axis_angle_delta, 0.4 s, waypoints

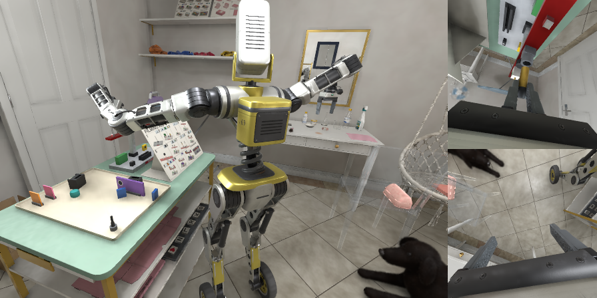R 192 -649 338, 0 0 -100, 0 100 0, 110. L 553 509 294, 62 -36 -70, 50 86 -1, 17. Base. Camera -682 446 560, 84 -40 -37, -41 -91 4

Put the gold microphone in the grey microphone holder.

right position: 0.0 0.0 0.0
left position: -0.1 0.1 -0.6; gripper: 0.0
base: 0.0 0.0 0.0
